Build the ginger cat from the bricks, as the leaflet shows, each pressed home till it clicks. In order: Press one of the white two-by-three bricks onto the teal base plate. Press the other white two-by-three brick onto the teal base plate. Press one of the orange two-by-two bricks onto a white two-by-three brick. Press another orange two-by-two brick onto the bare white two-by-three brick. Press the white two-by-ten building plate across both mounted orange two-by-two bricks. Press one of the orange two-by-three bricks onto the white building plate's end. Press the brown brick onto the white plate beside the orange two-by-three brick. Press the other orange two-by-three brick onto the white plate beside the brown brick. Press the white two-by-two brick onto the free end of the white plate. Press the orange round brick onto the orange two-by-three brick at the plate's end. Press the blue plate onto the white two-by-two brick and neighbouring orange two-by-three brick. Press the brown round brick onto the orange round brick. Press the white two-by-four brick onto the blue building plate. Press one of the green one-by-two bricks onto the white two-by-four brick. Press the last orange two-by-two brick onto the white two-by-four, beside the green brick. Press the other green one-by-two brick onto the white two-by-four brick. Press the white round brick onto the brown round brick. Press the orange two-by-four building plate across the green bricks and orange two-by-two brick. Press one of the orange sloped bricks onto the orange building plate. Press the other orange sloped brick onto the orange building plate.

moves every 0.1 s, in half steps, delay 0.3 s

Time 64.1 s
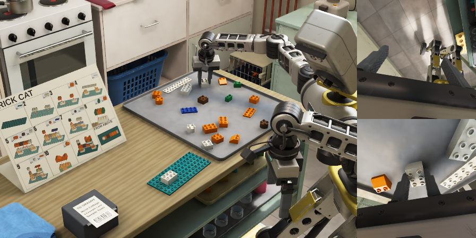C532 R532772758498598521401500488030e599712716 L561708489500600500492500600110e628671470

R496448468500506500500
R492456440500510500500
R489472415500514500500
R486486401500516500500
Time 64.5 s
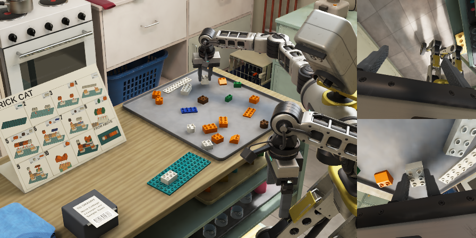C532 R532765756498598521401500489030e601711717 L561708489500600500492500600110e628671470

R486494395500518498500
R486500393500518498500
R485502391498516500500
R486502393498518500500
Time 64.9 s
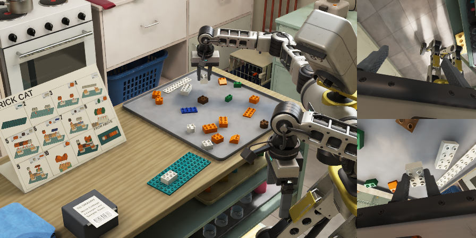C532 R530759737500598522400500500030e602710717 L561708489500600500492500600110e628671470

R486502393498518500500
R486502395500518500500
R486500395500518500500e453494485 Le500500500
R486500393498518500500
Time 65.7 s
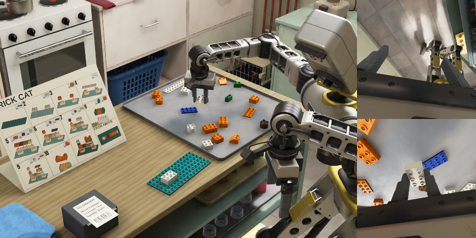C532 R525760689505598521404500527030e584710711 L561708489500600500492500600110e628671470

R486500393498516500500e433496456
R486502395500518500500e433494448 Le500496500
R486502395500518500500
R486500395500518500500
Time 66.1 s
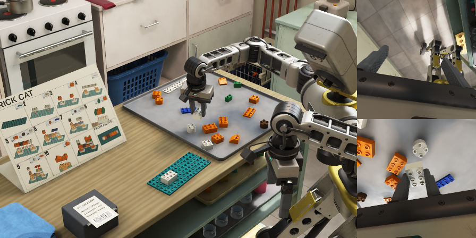C532 R522760666508598520408500538030e569710702 L561708489500600500492500600110e628671470

R486500393498518500500e442484431 Le500500502
R486504395498518502500e446478427
R484506397500516502500
R486516409500514500500
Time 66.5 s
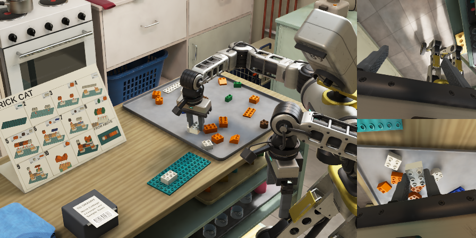C532 R520760642511598519414500551030e556709688 L561708489500600500492500600110e628670470

R492526430500512500500
R493532456498508500500
R497534476
R499526490
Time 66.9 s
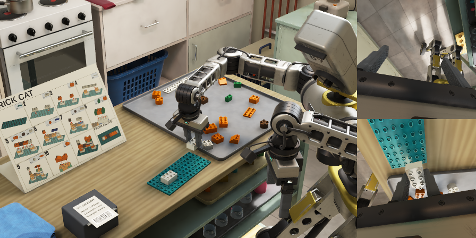C532 R517763621513598517420500561030e547709672 L561708488500600500492500600110e628671470

R500512498500500502500
hold
hold
R498504502
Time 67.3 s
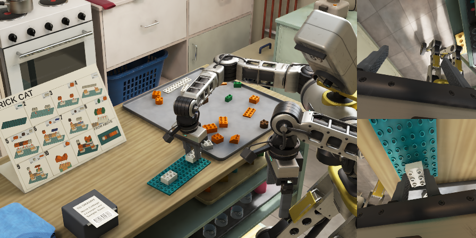C532 R517769616513598516422500563030e546711670 L561708489500600500492500600110e628671470

R498508502
hold
hold
hold
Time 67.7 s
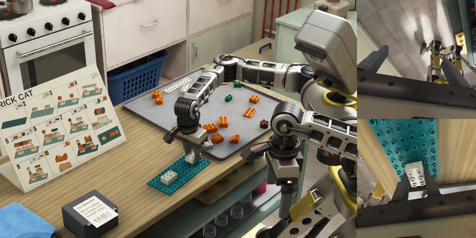C532 R517769617513598516422500563030e546712670 L561708489500600500492500600110e628671470

R500502498
hold
R500506498
R500508500
R500510500
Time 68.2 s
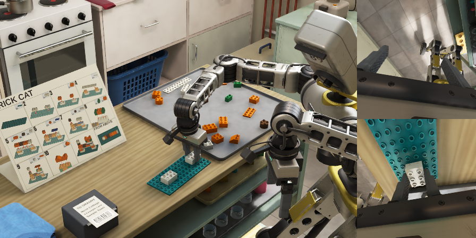C532 R516770616513598516422500563030e546712670 L561708489500600500492500600110e628671470

R500516500
R500520500
R500526502
R500532502
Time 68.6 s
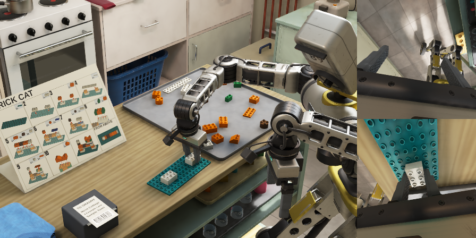C532 R516771616513598517422499563030e546712670 L561708489500600500492500600110e628671470

R500534502
R500532502
hold
hold
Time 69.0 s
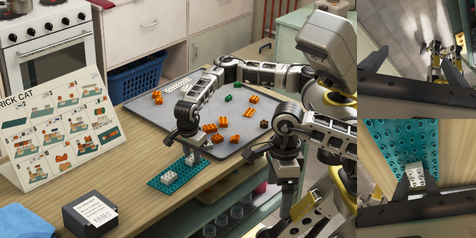C532 R516771616513598517422499563030e546713669 L561708489500600500492500600110e628671470

R500516500
R500502500500500500510
R500500500
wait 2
R500496500
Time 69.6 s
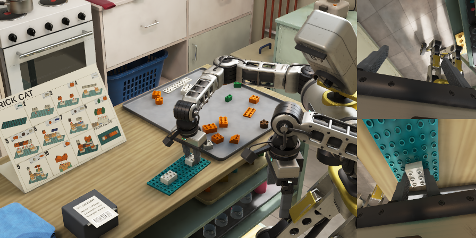C532 R516772616513598517422500563040e546713670 L561708489500600500492500600110e628671470

R500482500
R502464504
R515454519498504502500
R528456538494510504504
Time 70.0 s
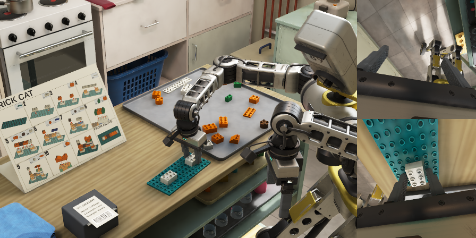C532 R516771616513598517422500563040e546712670 L561708489500600500492500600110e628671470

R544472561490516507500
R557488577491518509500
R561498582491518511500
R561504580489518511500
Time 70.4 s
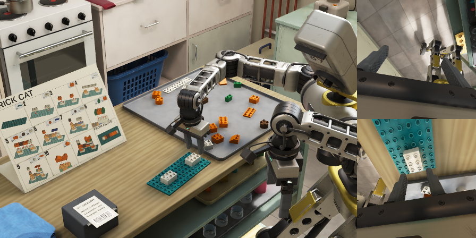C532 R521762622511599513425500567044e551709682 L561708489500600500492500600110e628671470

R557508575491518511500
R546512563492516508500
R531520544496510504500
R520526527498506502500
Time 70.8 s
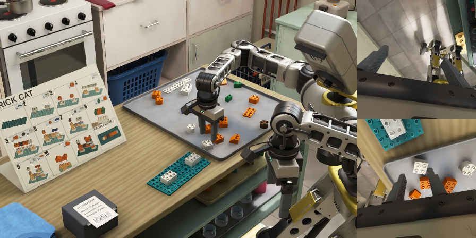C532 R533761640504600503435500576044e570710703 L561708489500600500492500600110e628671470

R509518511
hold
R500500500
hold
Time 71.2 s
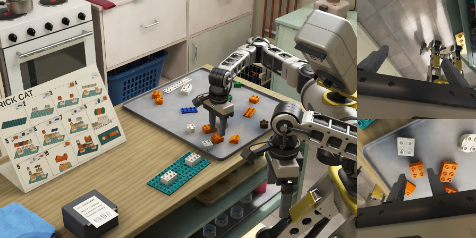C532 R540766649500600500441500581044e580712709 L561708489500600500492500600110e628671470

R500504500
R498520500
R498534500
R498534500
R500524500
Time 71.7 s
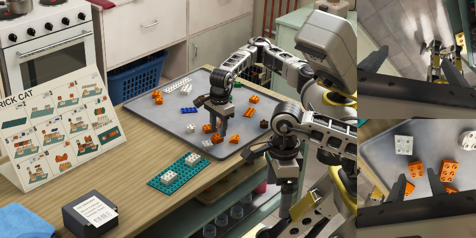C532 R540767649500600500441500581044e580712709 L561708489500600500492500600110e628671470

R500512500
hold
hold
hold
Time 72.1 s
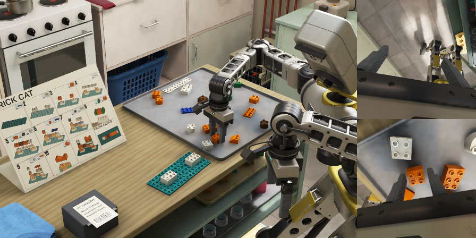C532 R539773649500600500441500581044e580714709 L561708489500600500492500600110e628671470

R500500500500500500460
R500500500500500500460
R500500500500500500469
hold
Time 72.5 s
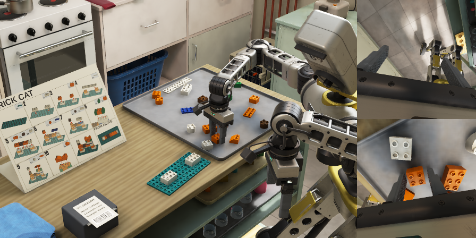C532 R539773649500600500441500581031e580714709 L561708489500600500492500600110e628671470

R500490500
R500472500
R493456490500498500500e490482497
R480446475500496500500e469480484
R463452454500494500500e448482465
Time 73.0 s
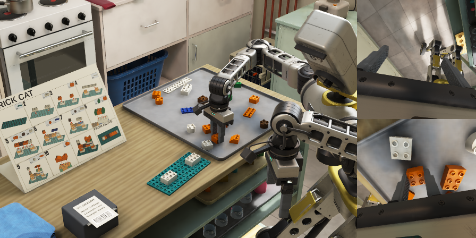C532 R539772649500600500441500581030e580713709 L561708489500600500492500600110e628671470

R448470431500492500500
R437486418500490500500
R433494414500490500500
R433498414500490502500
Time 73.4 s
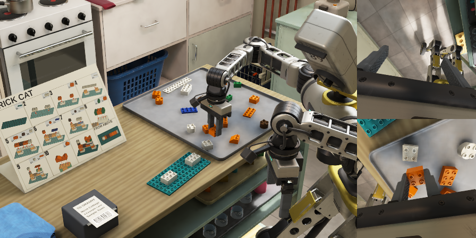C532 R534761642500600500438500579030e569709701 L561708489500600500492500600110e628670470

R433500414498488502500
R433500414498488502500
R433500414500490502500
R433500416500490502500
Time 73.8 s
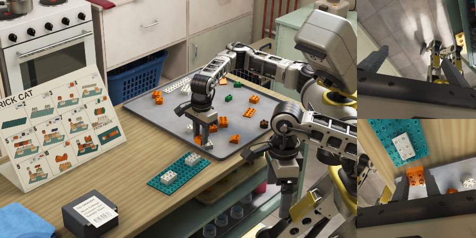C532 R520760622500600501432500573030e552709683 L561708489500600500492500600110e628670470

R433502418498488502500
R439504426498490502500
R450510439500492502500
R461516456500494502500
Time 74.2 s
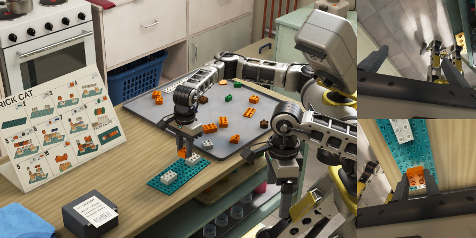C532 R506760603500600500426500568030e543709661 L561708489500600500492500600110e628670470

R474522473
R487520487500498500500
hold
hold
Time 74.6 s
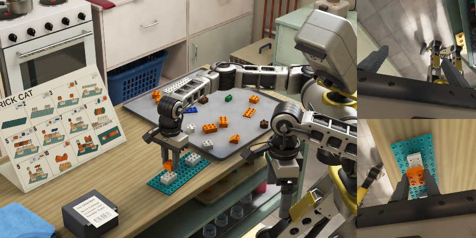C532 R496762591500600500423500563030e541710647 L561708488500600500492500600110e628670470

hold
hold
R498510498
R498516498
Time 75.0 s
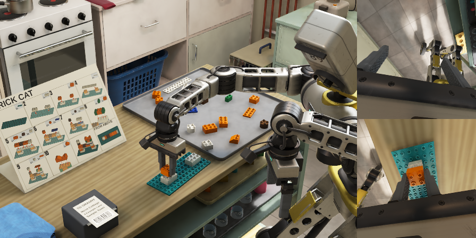C532 R495764590500600500422500563030e541711646 L561708489500600500492500600110e628670470

R498512498
hold
R500500500
hold
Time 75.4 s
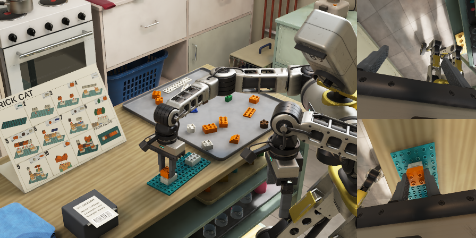C532 R495766589500600500422500563030e541712645 L561708489500600500492500600110e628670470

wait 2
R500502500
R500506502
R500508502
R500510500
R500516500
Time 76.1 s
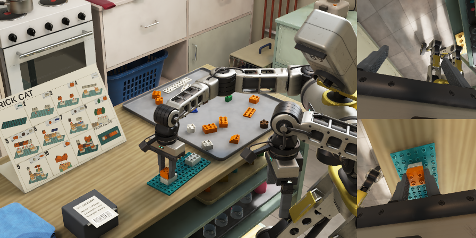C532 R495767590500600500422500563030e541712645 L561708489500600500492500600110e628670470

R500520500500500500500
R502526500
R502530502
R502530502
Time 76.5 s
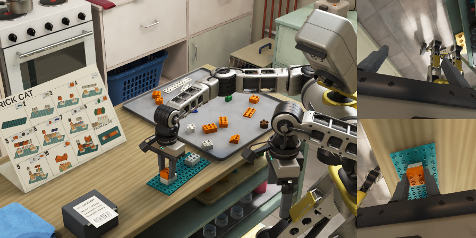C532 R495767590499600500422500563030e541712645 L561708489500600500492500600110e628670470

R502532502
hold
hold
R500516500
